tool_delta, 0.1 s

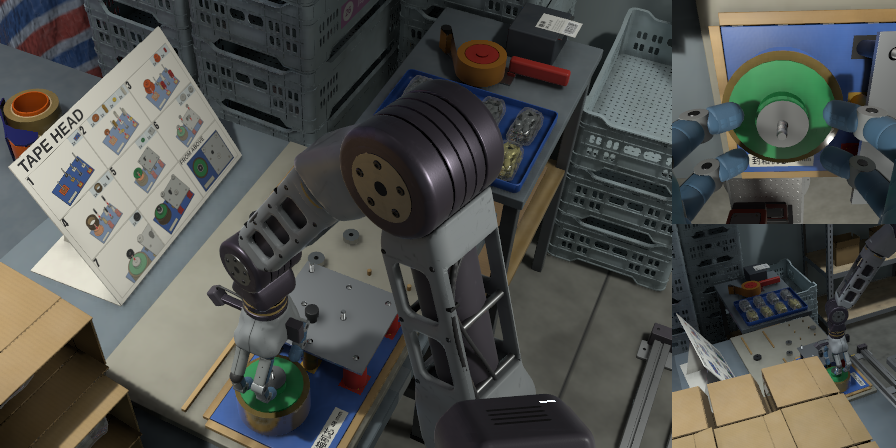R -97 1047 719, 0 100 1, 46 0 89, 52, tips 19 -34 141, 18 34 140, -18 34 140, -18 -34 140. Base. Camera 1169, 0 72 69, 100 0 0

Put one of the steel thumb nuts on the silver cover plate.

R500500500500500500570t500464507i500539507m500539507r500461507 B500500500
